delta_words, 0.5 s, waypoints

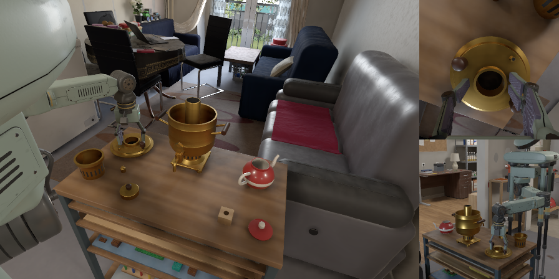R -286 546 776, 0 100 0, -99 0 -13, 78. Base. Camera 583, 4 56 83, 100 -6 0

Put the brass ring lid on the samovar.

R right 0 cw 1 close 25 B500500500
